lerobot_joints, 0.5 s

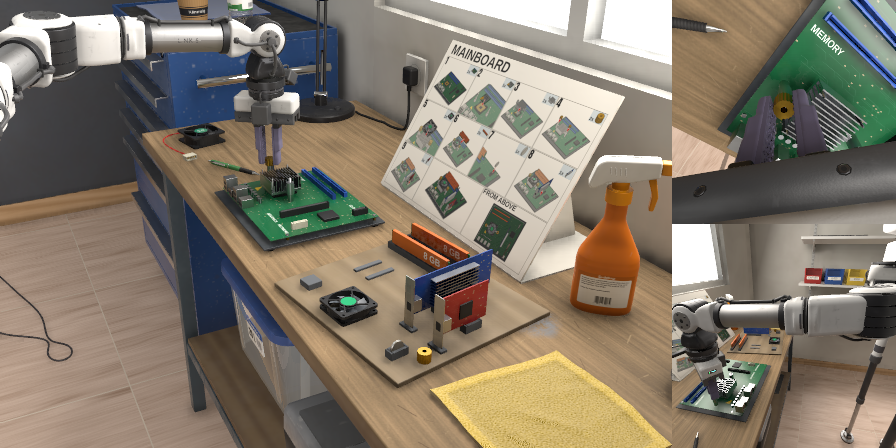R joints -70 93 96 73 -94 -85 127, 754 347 869, 0 0 -100, 77 -64 0, 17. Torso joints 628. Base. Camera 284 -861 1363, 40 80 -44, 89 -45 -1
{"j1.pos": -70.4, "j2.pos": 92.8, "j3.pos": 96.3, "j4.pos": 73.3, "j5.pos": -94.3, "j6.pos": -84.8, "j7.pos": 127.1, "grip.pos": 15, "t1.pos": 628.1, "forward.pos": 0.0, "left.pos": 0.0, "turn_left.pos": 0.0}

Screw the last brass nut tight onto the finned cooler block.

{"j1.pos": -70.7, "j2.pos": 93.1, "j3.pos": 96.0, "j4.pos": 74.0, "j5.pos": -94.3, "j6.pos": -84.9, "j7.pos": 126.1, "grip.pos": 29, "t1.pos": 628.1, "forward.pos": 0.0, "left.pos": 0.1, "turn_left.pos": 0.0}
